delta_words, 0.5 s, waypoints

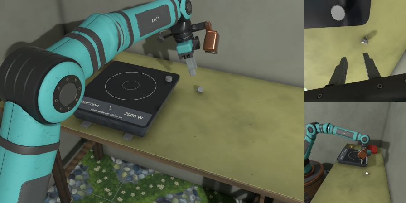R 154 521 905, 33 94 -4, 19 -2 98, 36. Base. Camera 639, 1 59 80, 100 -1 0

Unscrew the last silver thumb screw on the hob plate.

R left 62 down 3 away 6 tipaway 11 cw 58 tipleft 14 B500500500
